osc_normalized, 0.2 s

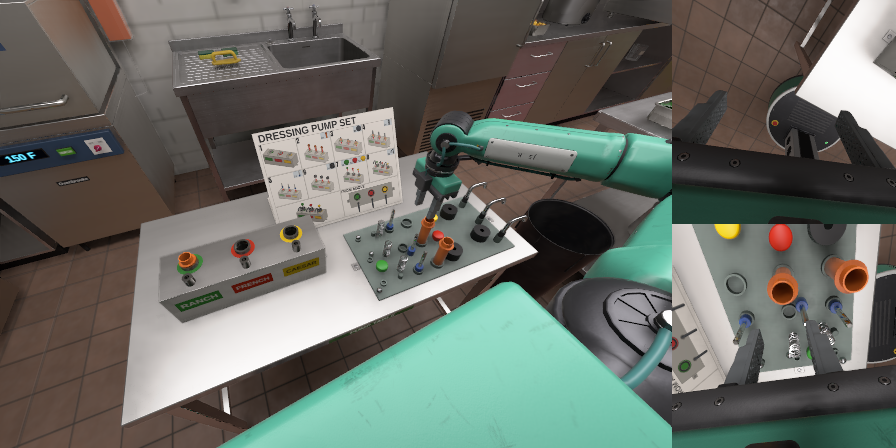R 457 -468 159, 0 1 -100, -100 8 0, 43. L 449 391 276, 0 0 -100, 26 -97 0, 110. Base. Head -27 48. Camera 124 -36 650, 59 -30 -75, -46 -89 0

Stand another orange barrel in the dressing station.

[-0.029, -0.121, -0.091, 0.000, -0.012, 0.001, 0.22, -0.001, -0.002, 0.001, 0.000, 0.000, 0.000, -1.00, 0.000, 0.000, 0.000, 0.000, 0.000]
